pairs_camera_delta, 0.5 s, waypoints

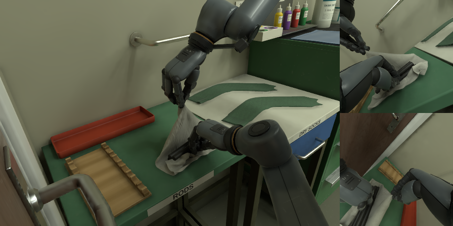R 28 -30 603, -3 80 59, -83 31 -47, 0, tips 15 43 123, 24 50 125, 6 48 125, -13 48 121. L 91 95 655, -25 61 75, 60 71 -38, 0, tips 15 -48 122, 24 -53 125, 6 -51 125, -13 -47 121. Camera 425, -7 -88 -48

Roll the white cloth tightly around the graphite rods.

R: position x=-29 y=-7 z=+25 rotation rx=-0.2 ry=+0.3 rz=-0.6 thumb thumb_x=+8 thumb_y=+35 thumb_z=-19 index index_x=-2 index_y=-23 index_z=-12 middle middle_x=+0 middle_y=-11 middle_z=-6 ring ring_x=-1 ring_y=+0 ring_z=+0 | L: position x=+31 y=-15 z=-14 rotation rx=+4.6 ry=-6.0 rz=+1.8 thumb thumb_x=+2 thumb_y=+10 thumb_z=+0 index index_x=+1 index_y=-6 index_z=+0 middle middle_x=+0 middle_y=-9 middle_z=+0 ring ring_x=-1 ring_y=-15 ring_z=+0
